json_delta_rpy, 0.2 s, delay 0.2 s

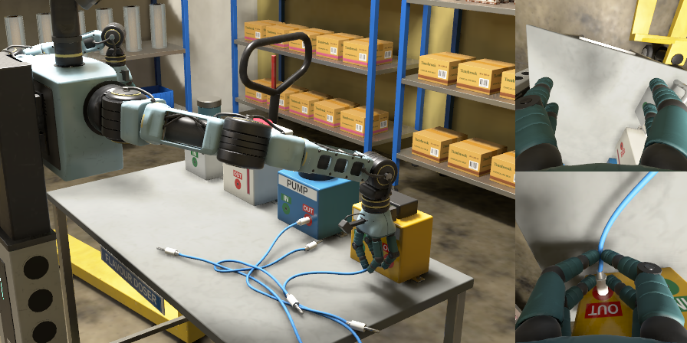R 491 -556 851, 5 -1 -100, 11 99 0, 0, tips 18 -9 130, 19 8 130, -19 12 130, -19 -13 130. L 337 383 1027, 0 0 -100, 97 26 0, 112, tips 19 66 131, 19 -66 131, -19 -66 131, -19 66 131. Base. Camera -509 -1514 1568, 55 76 -34, 81 -58 -1

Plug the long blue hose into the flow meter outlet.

{"right": {"position": {"x": -0.5, "y": 0.1, "z": 0.3}, "grip": 0.42, "index": {"index_x": 0.0, "index_y": 1.7, "index_z": -0.6}, "middle": {"middle_x": 0.0, "middle_y": 0.4, "middle_z": -0.1}, "ring": {"ring_x": 0.0, "ring_y": -1.6, "ring_z": -0.1}}, "left": {"position": {"x": -0.4, "y": 0.0, "z": 0.1}}, "base": {"forward": -0.3, "left": 0.0, "turn_left": -0.1}}
